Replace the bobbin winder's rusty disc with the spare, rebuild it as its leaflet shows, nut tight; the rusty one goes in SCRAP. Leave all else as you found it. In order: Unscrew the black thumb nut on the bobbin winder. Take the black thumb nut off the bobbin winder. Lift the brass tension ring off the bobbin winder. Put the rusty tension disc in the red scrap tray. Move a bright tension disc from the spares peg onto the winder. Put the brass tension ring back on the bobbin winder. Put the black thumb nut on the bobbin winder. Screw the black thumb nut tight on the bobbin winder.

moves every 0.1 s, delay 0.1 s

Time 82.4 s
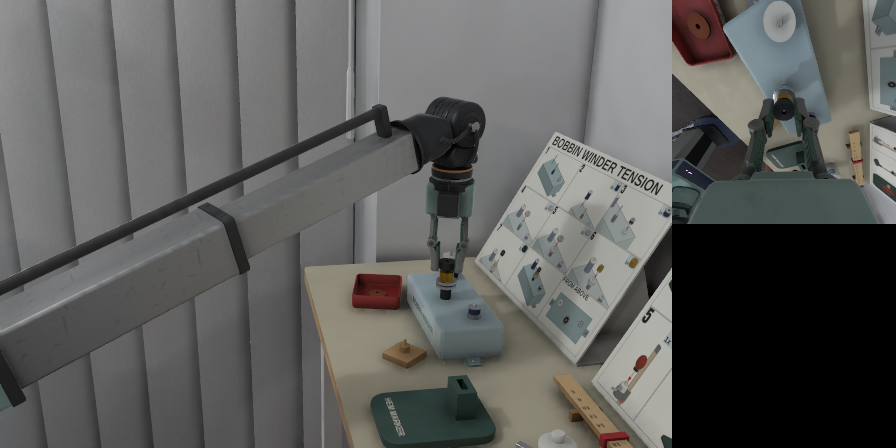C519 R546615533500600500595500470025e526564520

R500500500500514500509
hold
hold
R500500500500498500500
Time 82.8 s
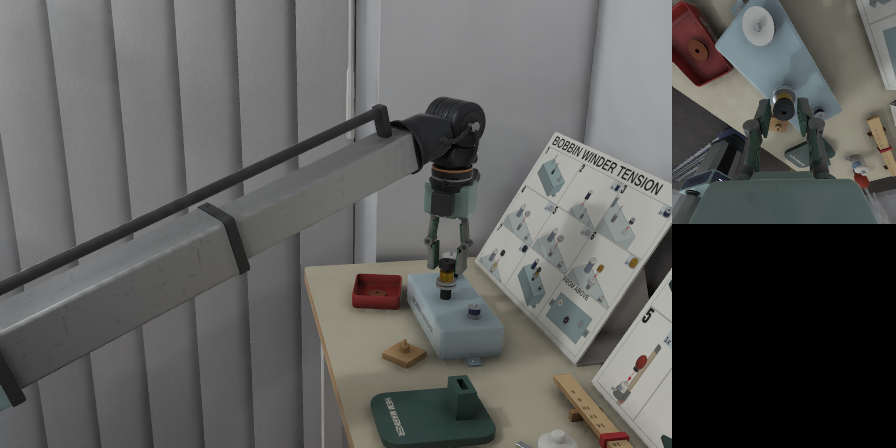C519 R546615533500600500589500454034e526564520

R500500500500481500500
R500500500500461500500
R500500500500442500500
R500500500500430500500
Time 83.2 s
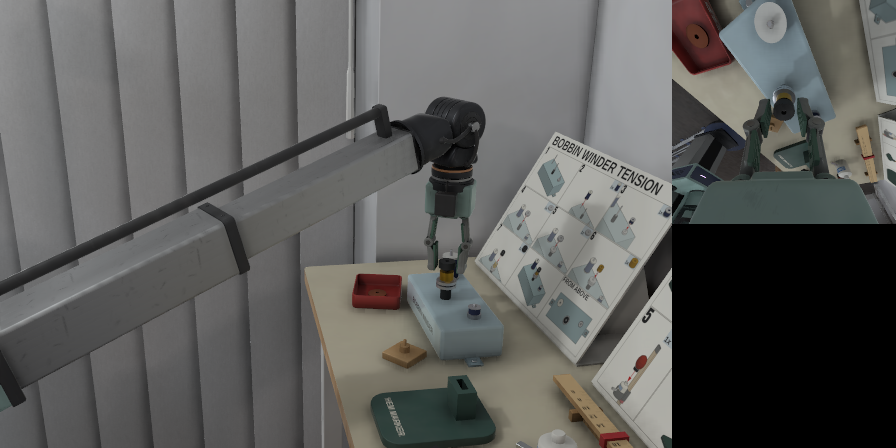C519 R546615533500600500596500474034e526564520

R500500500500425500500
R500499500500422500500
R500499500500421500500
R500500500500420500500
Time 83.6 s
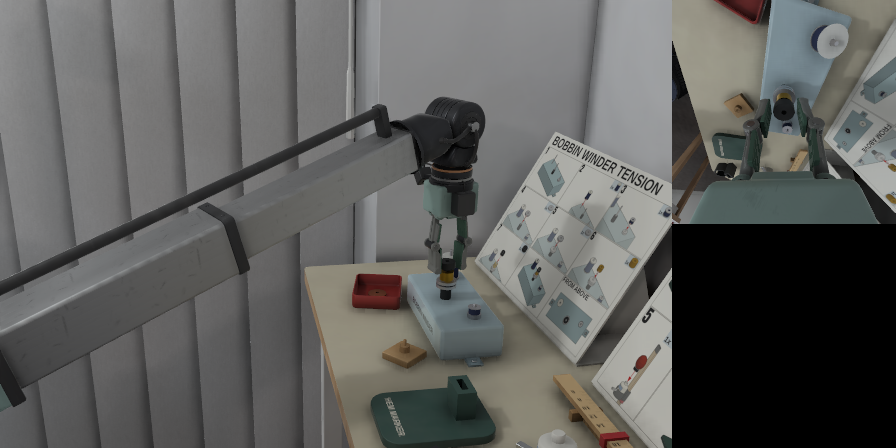C519 R546615533500600500587500549034e526564520

R500500500500420500500
R500500500500421500500
R500500500500421500500
R500500500500421500500
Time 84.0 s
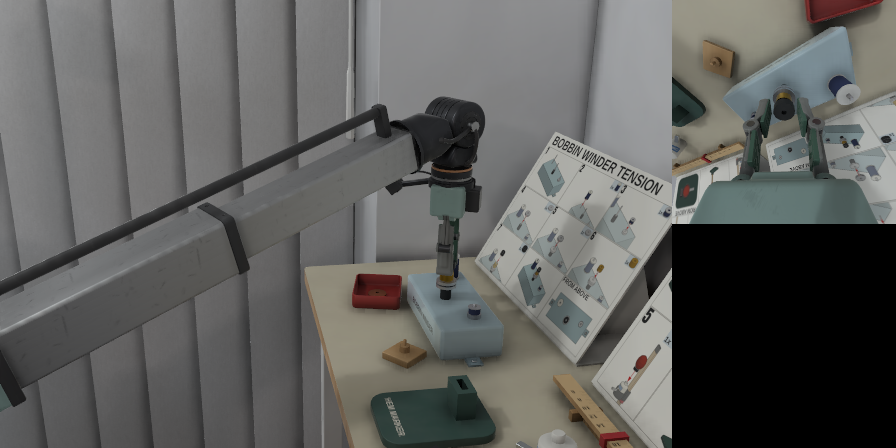C519 R546615533500600500522500598034e526564520

R500500500500420500500
R500500500500420500500
R500500500500420500500
R500500500500421500500
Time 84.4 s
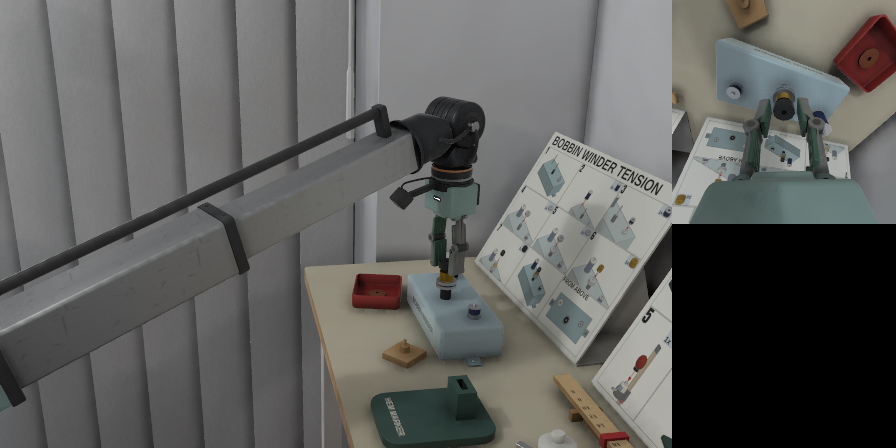C519 R546615533500600500442500581034e526564519

R500500500500421500500
R500500500500421500500
R500500500500420500500
R500500500500420500500
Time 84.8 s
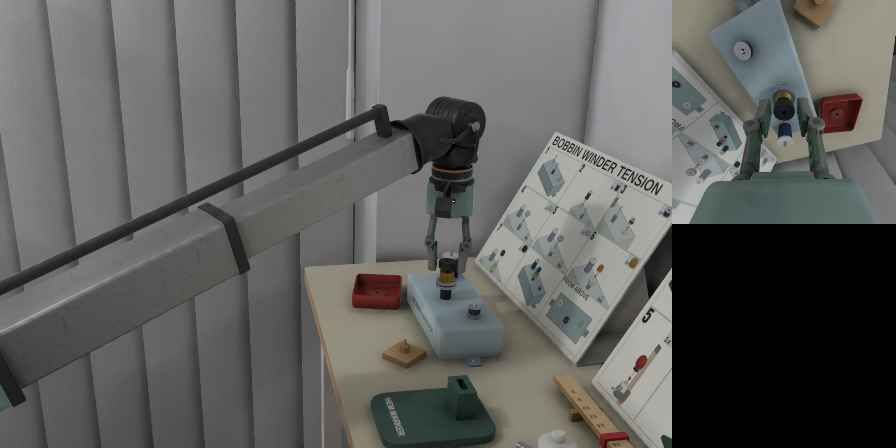C519 R546615533500600500401500512034e526564519

R500500500500420500500
R500500500500421499500
R500500500500421499500
R500500500500421499500
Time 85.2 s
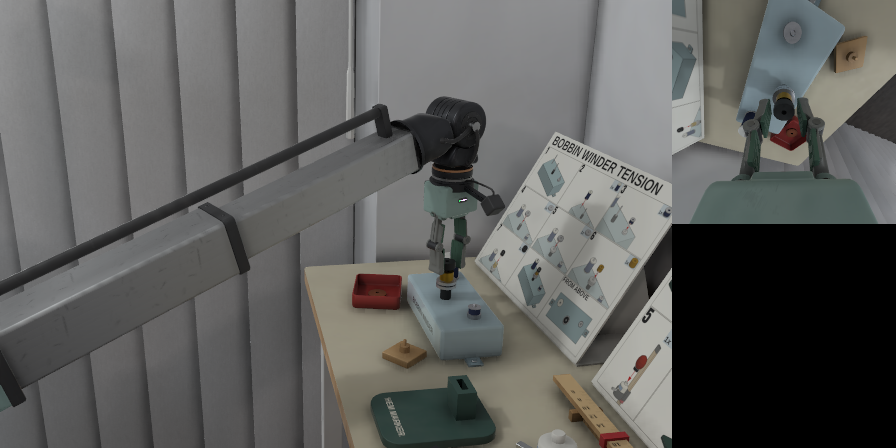C519 R546615533500600500425500434034e526564519

R500500500500424500500
R500500500500431500500
R500500500500451500500
R500500500500471500500
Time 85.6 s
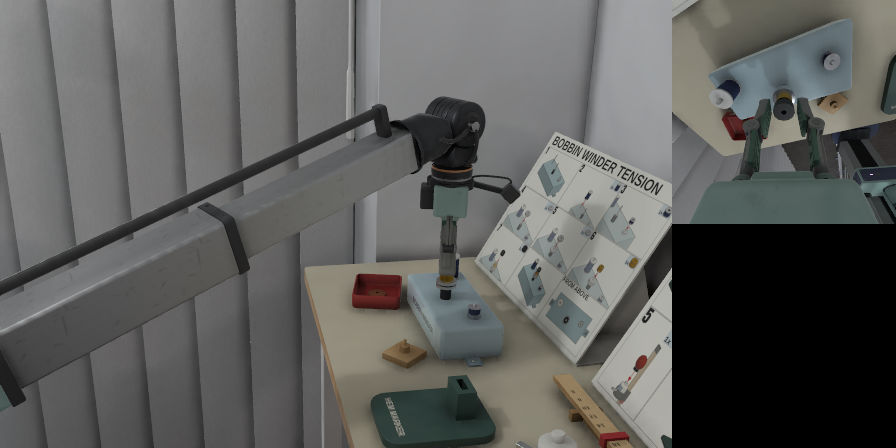C519 R546615533500600500493500400034e526564519

hold
R500500500500496500466
hold
hold
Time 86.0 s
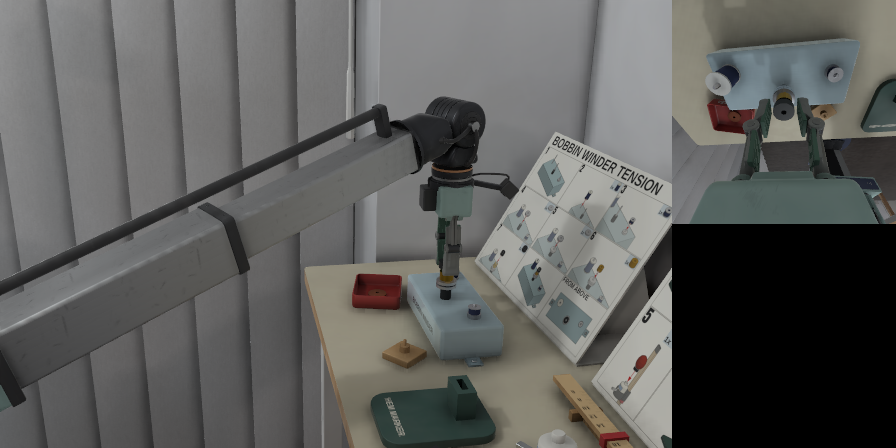C519 R546615533500600500511500401032e526564519

hold
hold
hold
R500500500500522500500
R500500500500545500500
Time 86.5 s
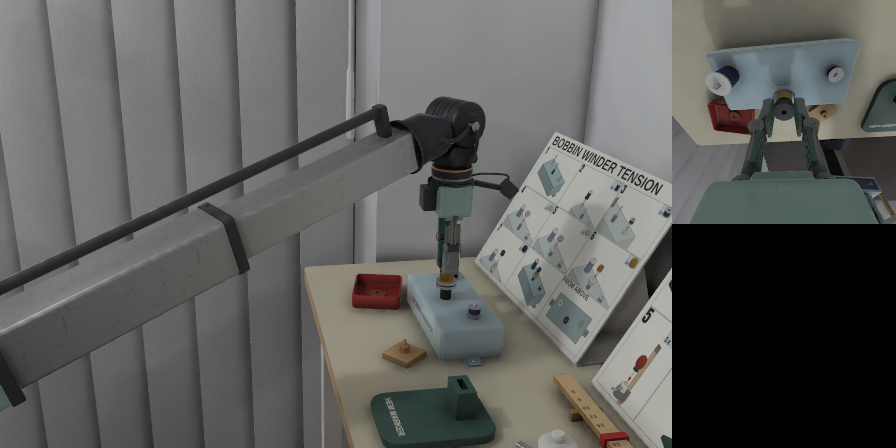C519 R546615533500600500510500401025e526564519

R500500500500565500500
R500500500500574500500
R500500500500577500500
R500500500500579500500
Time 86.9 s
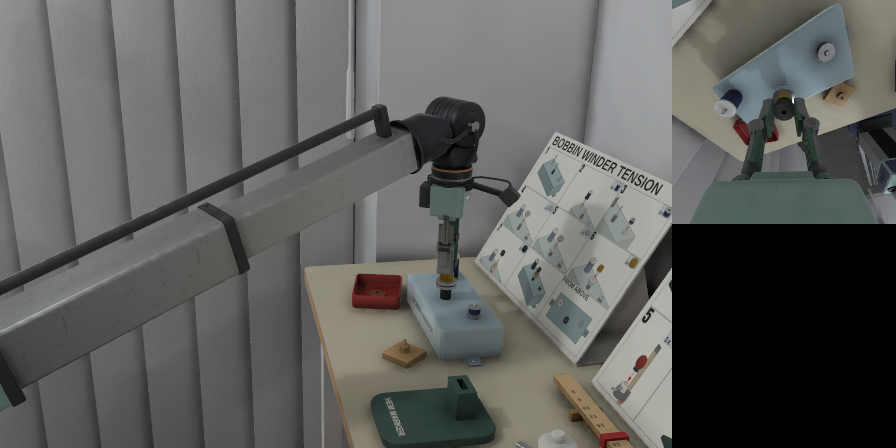C519 R546615533500600500458500409025e526564519

R500500500500579500500
R500500500500579500500
R500500500500579500500
R500500500500580500500
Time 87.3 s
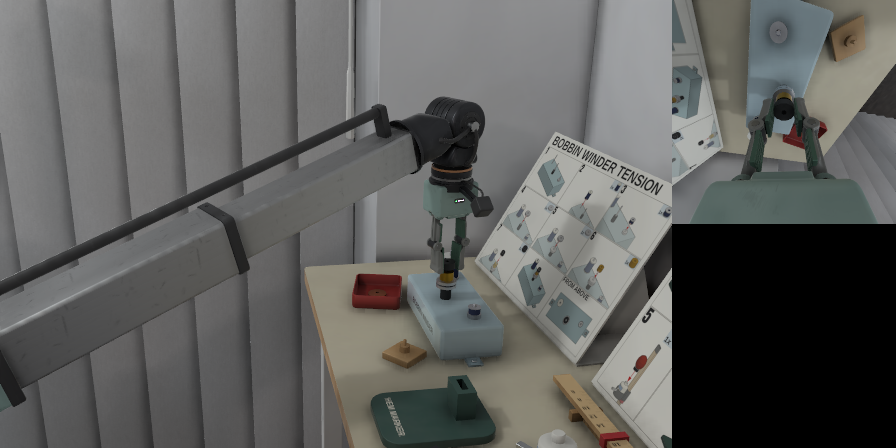C519 R546615533500600500405500470025e526564520

R500500500500580500500
R500500500500580500500
R500500500500580500500
R500500500500580500500
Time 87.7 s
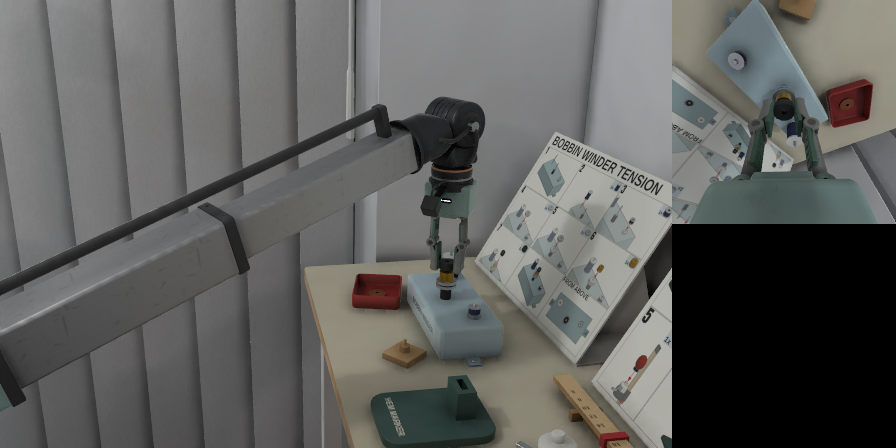C519 R546615533500600500414500551025e526564520

R500500500500580500500
R500500500500579500500
R500500500500579500500
R500500500500579500500
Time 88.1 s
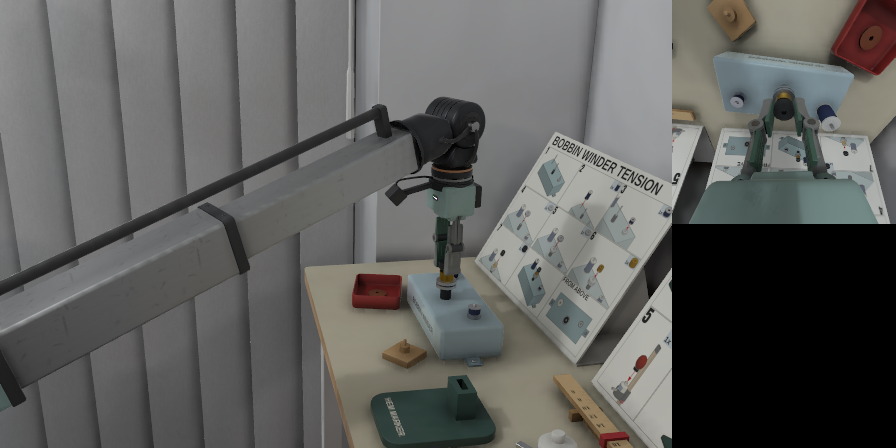C519 R546615533500600500480500598025e526564520

R500500500500580500500
R500500500500580500500
R500500500500580500500
R500500500500580500500
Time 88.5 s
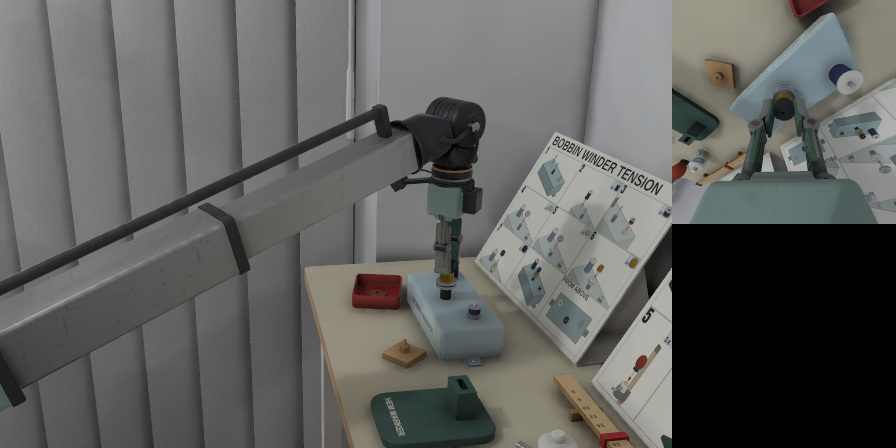C519 R546615533500600500559500581025e526564520

R500500500500580500500
R500500500500578500500
R500500500500570500500
R500500500500558500500
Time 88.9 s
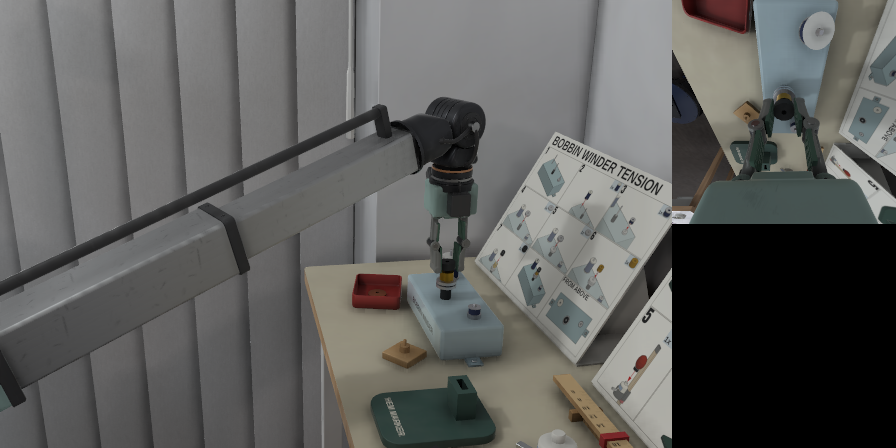C519 R546615533500600500600500510025e526564519

R500500500500542500500
R500500500500527500510
R500500500500514500508
hold
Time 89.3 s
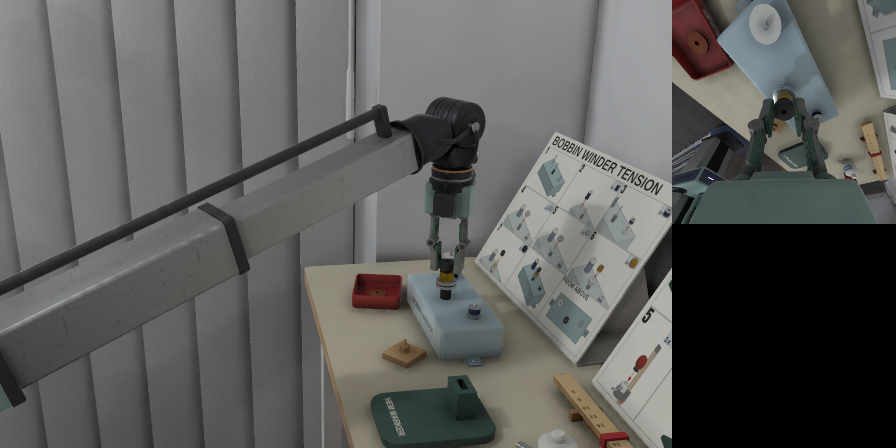C519 R546615533500600500591500458025e526564520

hold
R500500500500498500500
R500500500500481500500
R500500500500461500500
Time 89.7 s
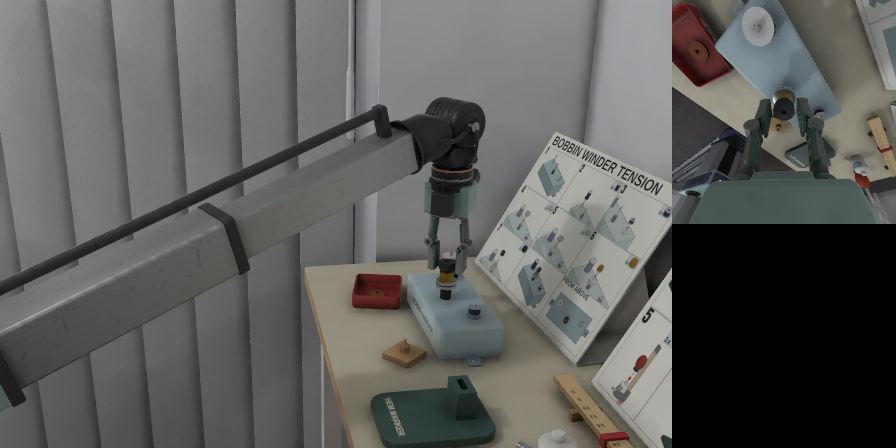C519 R546615533500600500589500454033e526564520

R500500500500442500500
R500500500500431500500
R500500500500425500500
R500500500500422500500
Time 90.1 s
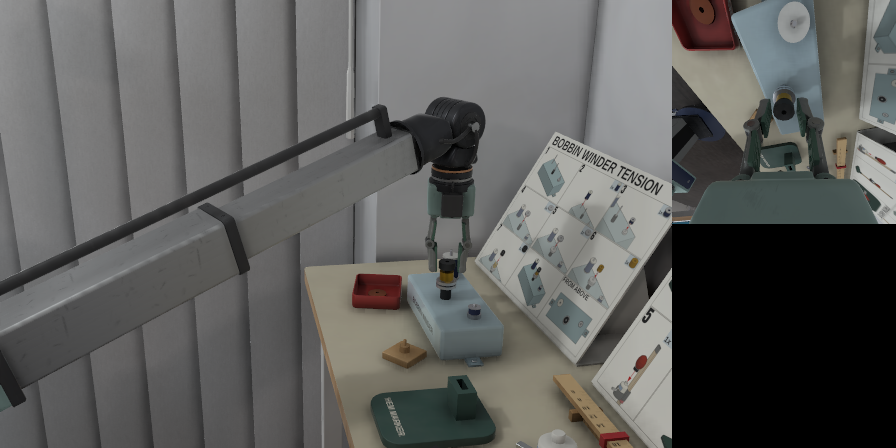C519 R546615533500600500600500500033e526564520

R500500500500421500500
R500500500500420500500
R500500500500420500500
R500500500500420500500
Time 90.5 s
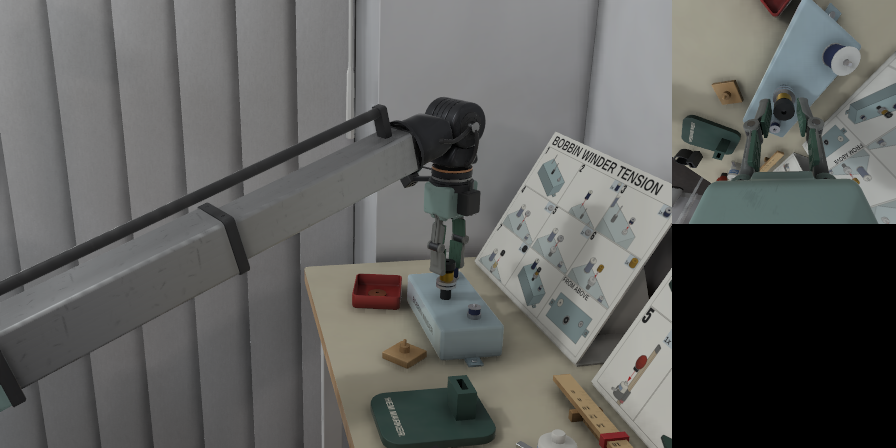C519 R546615533500600500568500574033e526564520

R500500500500421500500
R500500500500421500500
R500500500500421500500
R500500500500420500500
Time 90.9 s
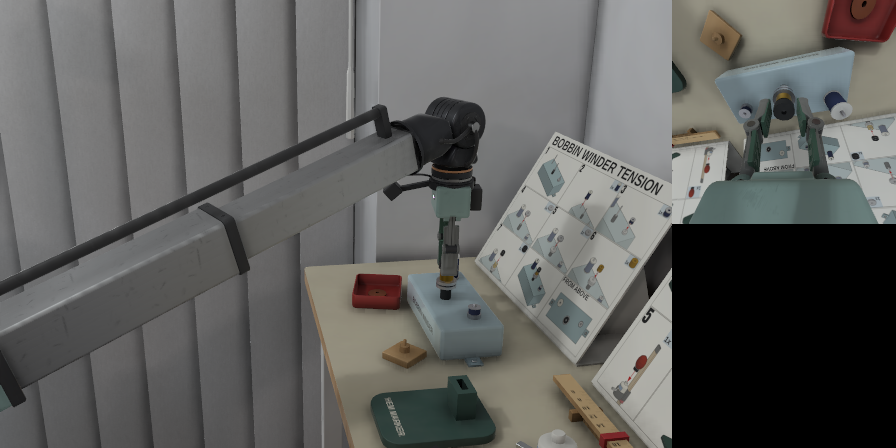C519 R546615533500600500491500600033e526564519

R500500500500420500500
R500500500500420500500
R500500500500420500500
R500500500500421500500
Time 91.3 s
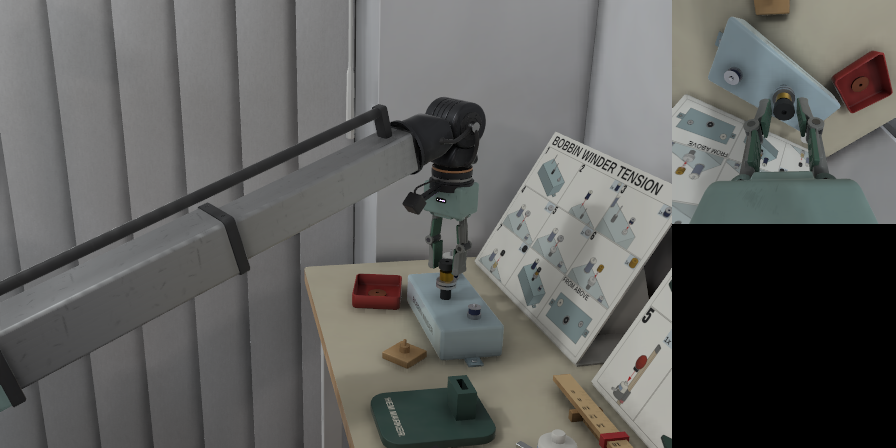C519 R546615533500600500420500559033e526564519

R500500500500421500500
R500500500500421500500
R500500500500420500500
R500500500500420500500
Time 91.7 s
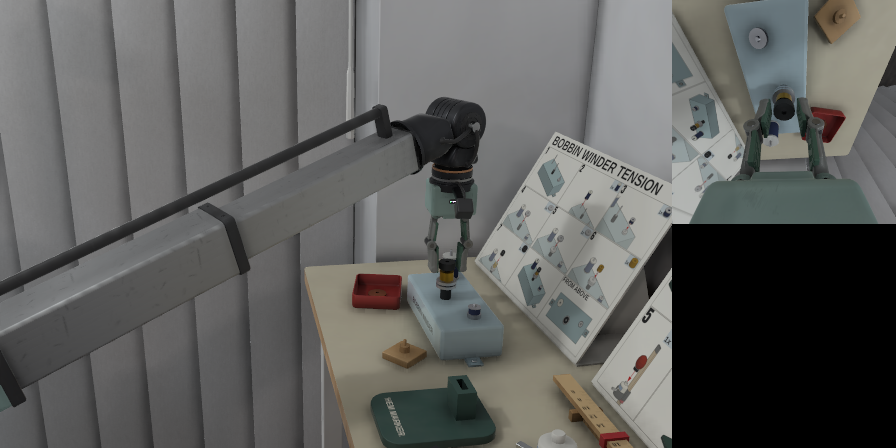C519 R546615533500600500402500480033e526564520

R500500500500420500500
R500500500500421500500
R500500500500424500500
R500500500500432500500
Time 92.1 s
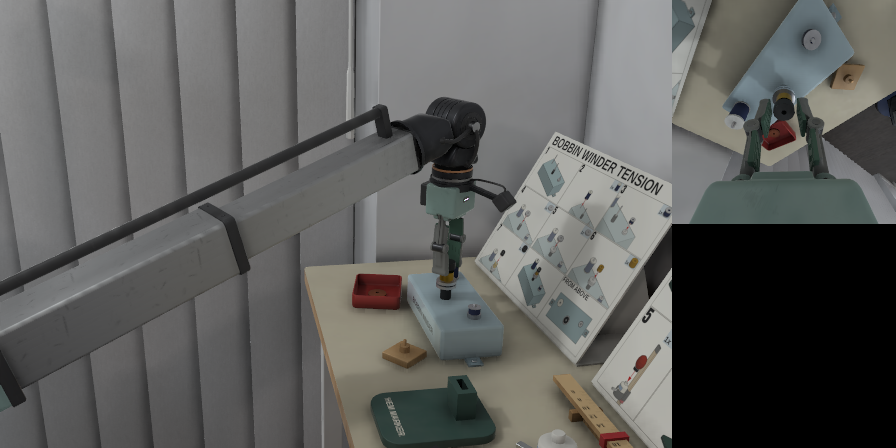C519 R546615533500600500449500414033e526564520

R500500500500451500500
hold
hold
R500500500501496500467
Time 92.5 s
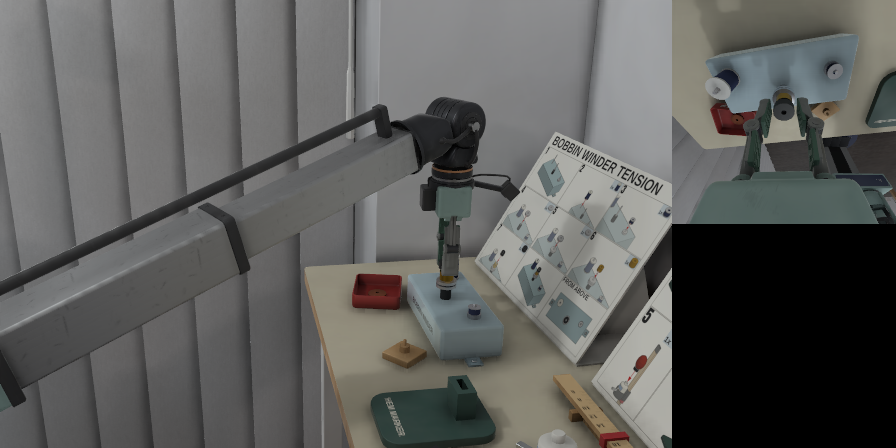C519 R546615533500600500507500400033e526564520

hold
hold
R500500500500500500500
hold
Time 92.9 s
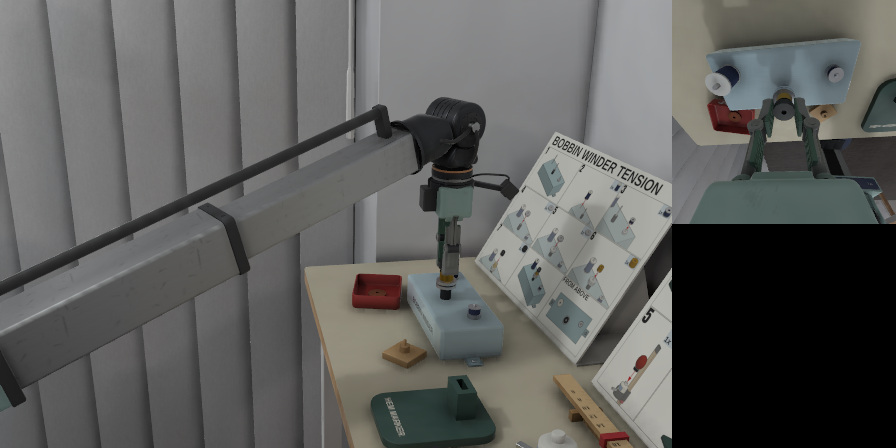C519 R546615533500600500510500401025e526564519

hold
R500500500500522500500
R500500500500544500500
R500500500500565500500
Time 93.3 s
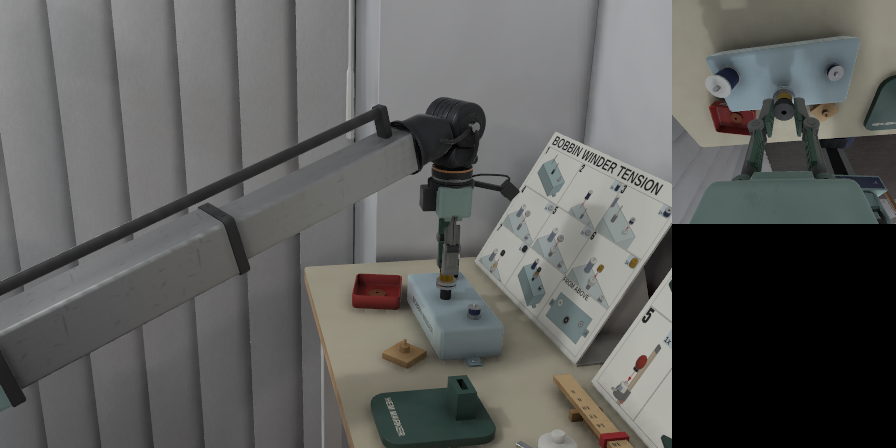C519 R546615533500600500507500400025e526564519

R500500500500574500500
R500500500500578500500
R500500500500579500500
R500500500500579500500
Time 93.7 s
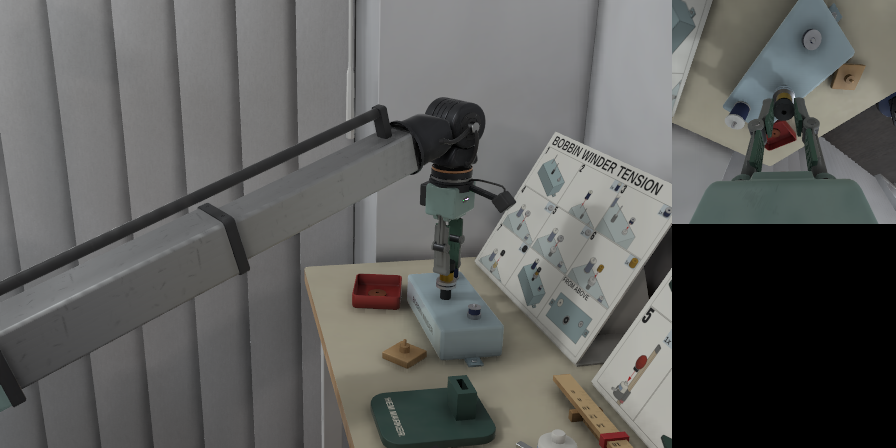C519 R546615533500600500432500426025e526564519

R500500500500579500500
R500500500500579500500
R500500500500580500500
R500500500500580500500
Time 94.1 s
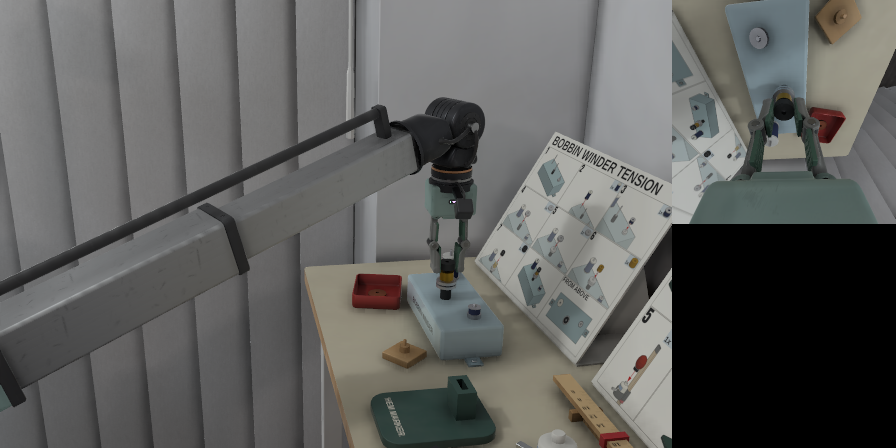C519 R546615533500600500400500500025e526564519

R500500500500580500500
R500500500500580500500
R500500500500579500500
R500500500500579500500
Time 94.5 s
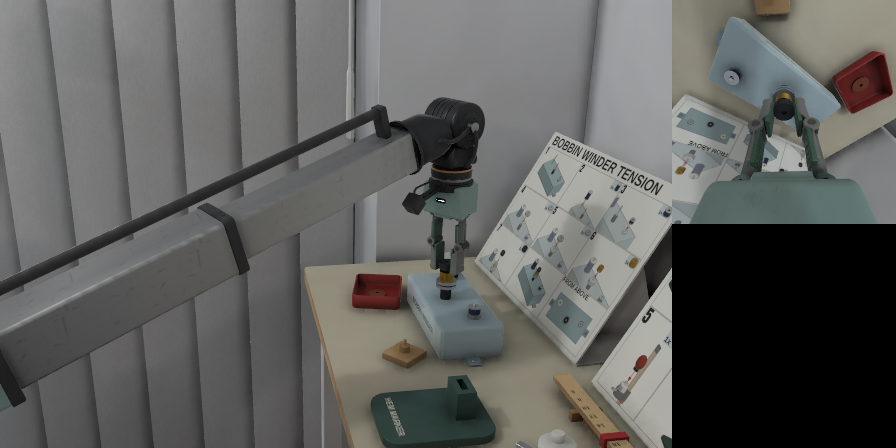C519 R546615533500600500434500575025e525564520

R500500500500579500500
R500500500500580500500
R500500500500580500500
R500500500500580500500
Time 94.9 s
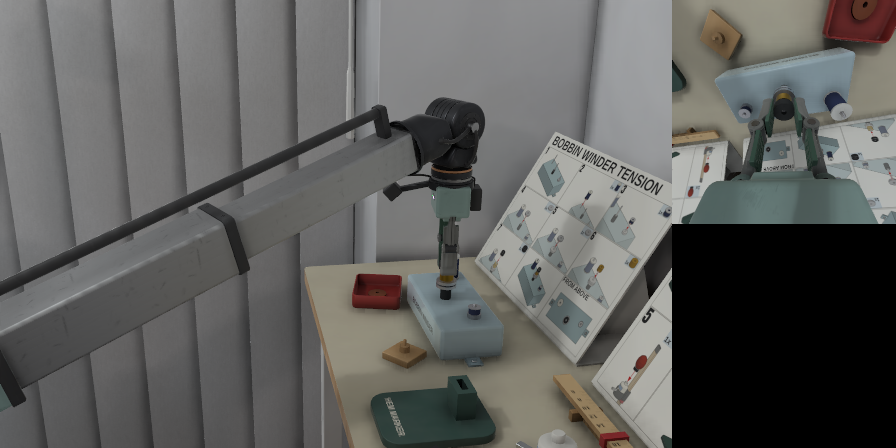C519 R546615533500600500511500599025e526564520

R500500500500580500500
R500500500500580500500
R500500500500580500500
R500500500500579500500
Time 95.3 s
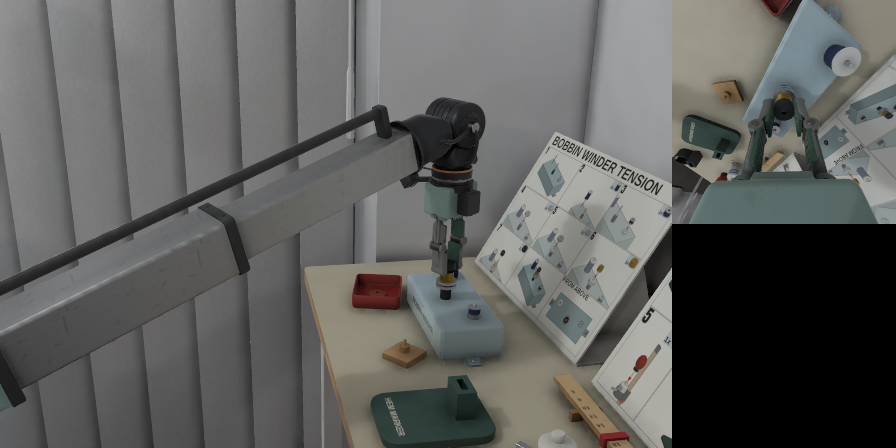C519 R546615533500600500581500558025e526564520

R500500500500578500500
R500500500500570500500
R500500500500559500500
R500500500500542500500
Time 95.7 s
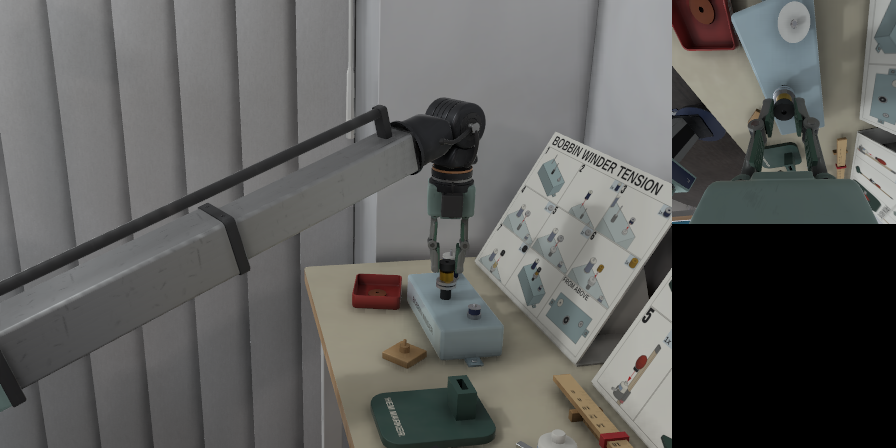C519 R546615533500600500598500483025e526565520

R500500500500527500510
R500500500500514500508
hold
hold
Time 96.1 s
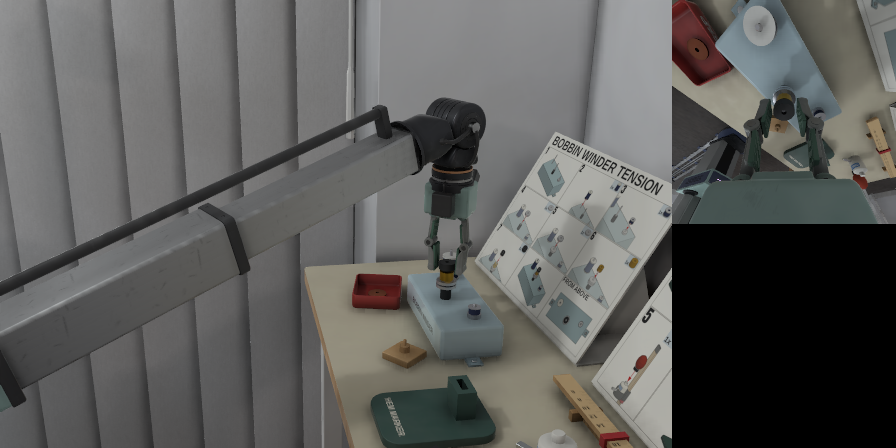C519 R546615533500600500589500454035e526565520

R500500500500498500500
R500500500500481499500
R500500500500461499500
R500500500500442500500
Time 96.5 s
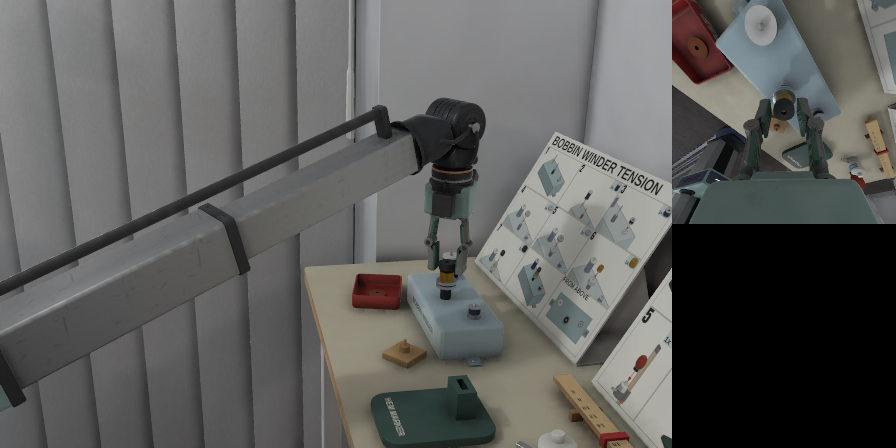C519 R546615533500600500592500461033e526565520

R500500500500430500500
R500500500500424500500
R500500500500422500500
R500500500500421500500
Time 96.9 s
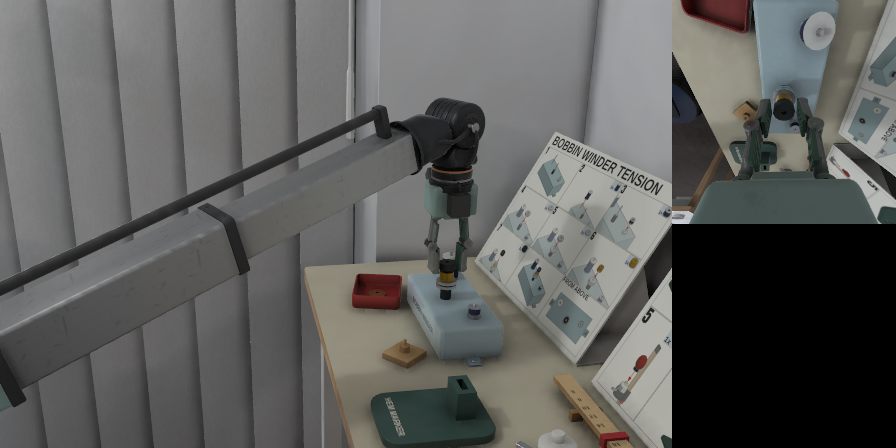C519 R546615533500600500595500530033e526565520

R500500500500421500500
R500500500500421500500
R500500500500421500500
R500500500500420500500
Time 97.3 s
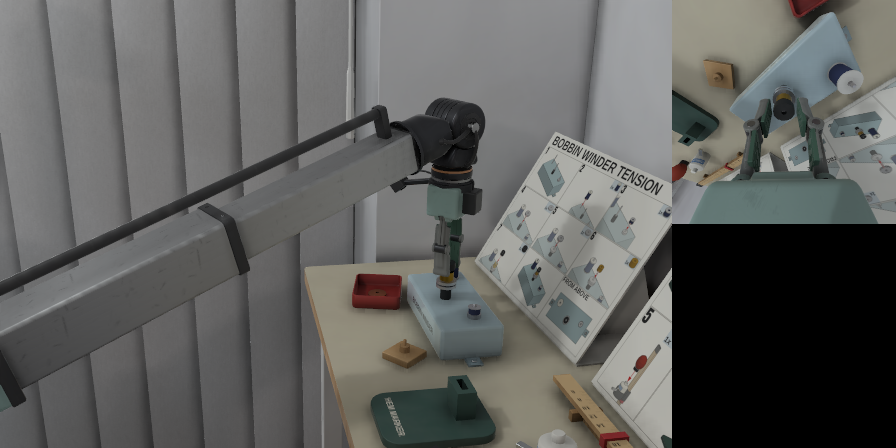C519 R546615533500600500542500591033e526565519

R500500500500420500500
R500500500500420500500
R500500500500421500500
R500500500500421500500
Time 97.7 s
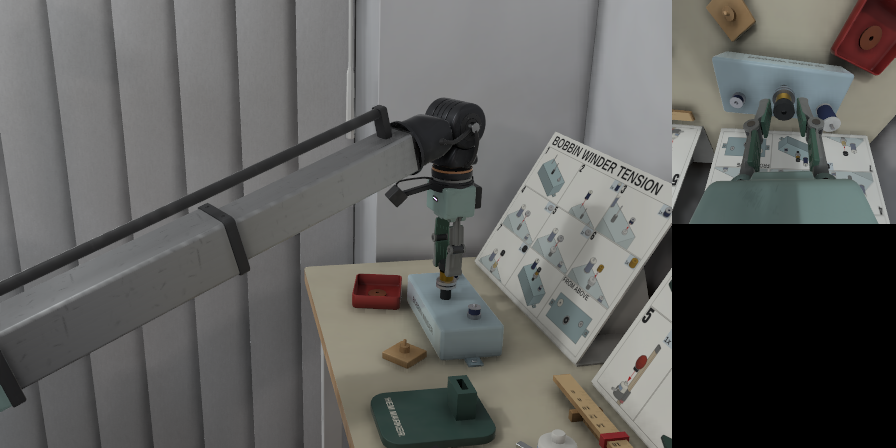C519 R546615533500600500460500592033e526565519

R500500500500421500500
R500500500500420500500
R500500500500420499500
R500500500500420499500
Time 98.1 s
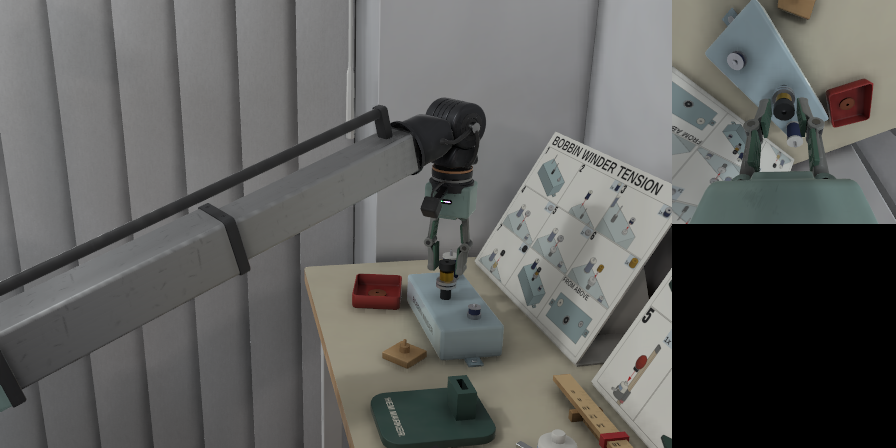C519 R546615533500600500405500532033e526565519

R500500500500420499500
R500500500500421500500
R500500500500421500500
R500500500500421500500
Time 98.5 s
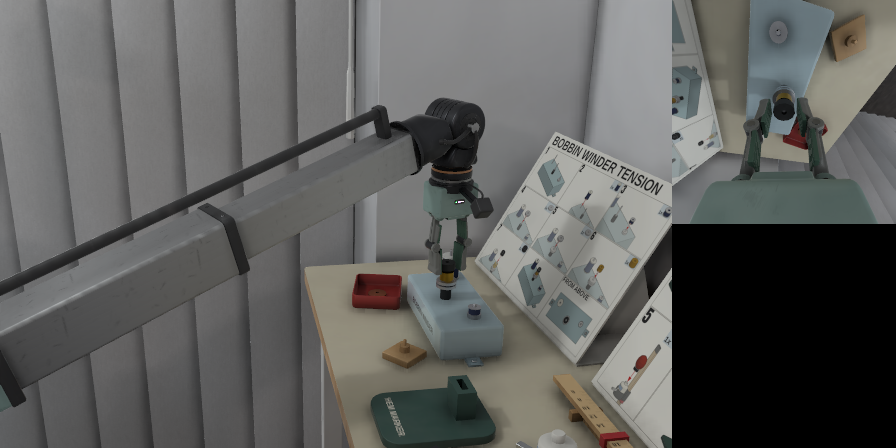C519 R546615533500600500413500451033e526565519

R500500500500421500500
R500500500500424500500
R500500500500431500500
R500500500500450500500
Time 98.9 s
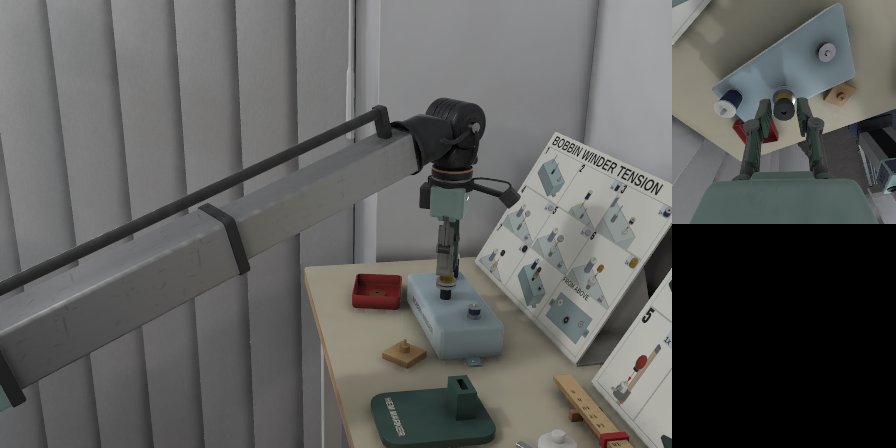C519 R546615533500600500476500403033e526565519

hold
hold
R500500500500496500467
hold
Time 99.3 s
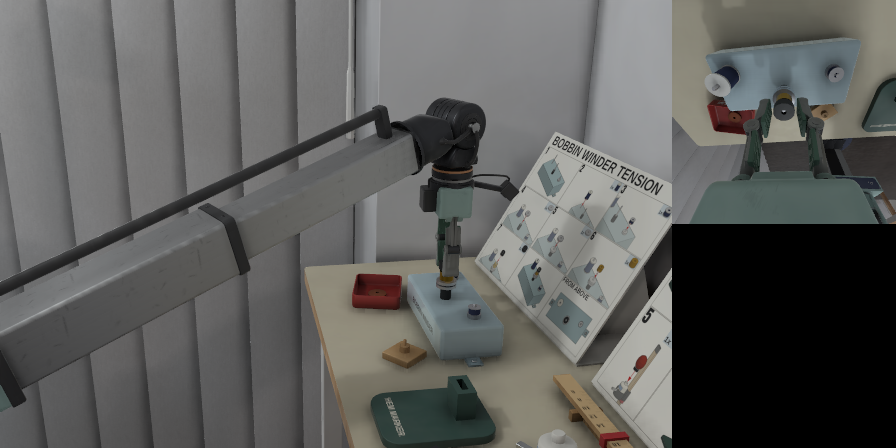C519 R546615533500600500510500401033e526565519

hold
hold
hold
hold
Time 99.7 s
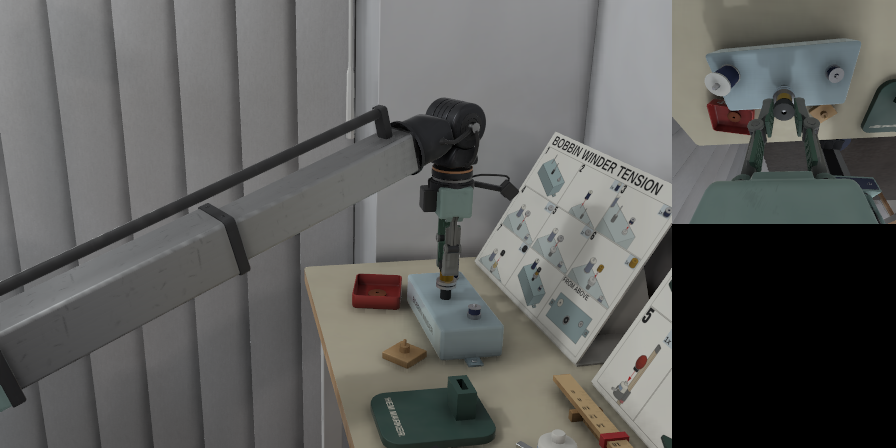C519 R546615533500600500511500401025e526565519

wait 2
R500500500500521500500
R500500500500543500500
R500500500500563500500
R500500500500573500500
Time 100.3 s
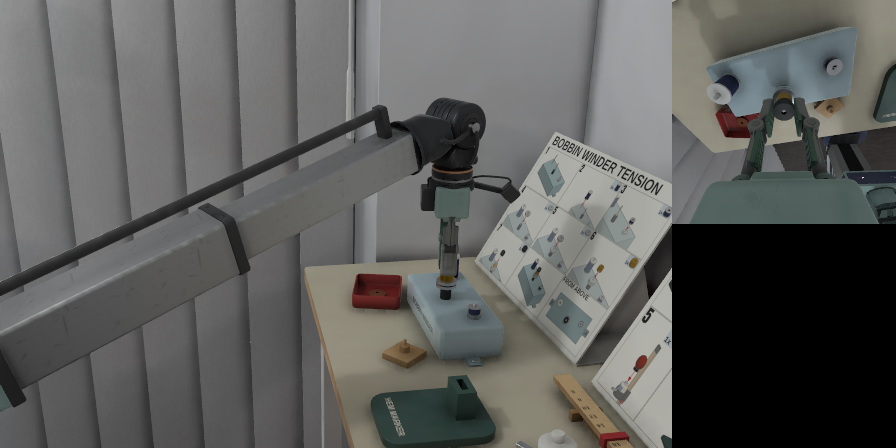C519 R546615533500600500487500401025e526565520

R500500500500577500500
R500500500500579500500
R500500500500579500500
R500500500500580500500
